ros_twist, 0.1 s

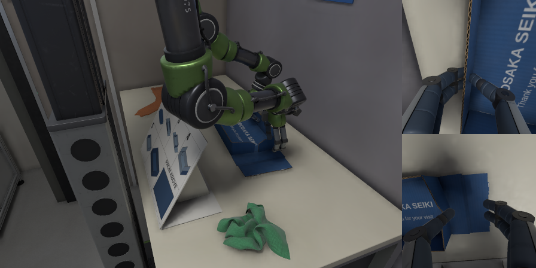R 457 -3 98, 8 6 -99, -10 -99 -6, 49, tips 0 -33 145, 12 32 147, -12 34 147. L 542 246 46, 20 -3 -98, -98 7 -20, 0, tips 0 7 145, 12 -8 146, -12 -7 146. Base. Camera 1 -667 625, 23 81 -53, 95 -30 -4

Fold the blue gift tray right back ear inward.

right_twist: {linear: {x: -0.021, y: -0.078, z: -0.035}, angular: {x: 0.49, y: -0.14, z: 0.17}}
right_gripper: {position: 0.042}
right_thumb: {thumb_x: 0.000, thumb_y: 0.036, thumb_z: -0.010}
right_index: {index_x: 0.000, index_y: -0.019, index_z: -0.010}
right_middle: {middle_x: 0.000, middle_y: -0.011, middle_z: -0.010}
left_twist: {linear: {x: -0.011, y: 0.002, z: 0.049}, angular: {x: 0.00, y: 0.00, z: 0.00}}
left_gripper: {position: 0.000}
left_thumb: {thumb_x: 0.000, thumb_y: 0.000, thumb_z: 0.000}
left_index: {index_x: 0.000, index_y: 0.000, index_z: 0.000}
left_middle: {middle_x: 0.000, middle_y: 0.000, middle_z: 0.000}
cmd_vel: {linear: {x: 0.000, y: 0.000}, angular: {z: 0.00}}
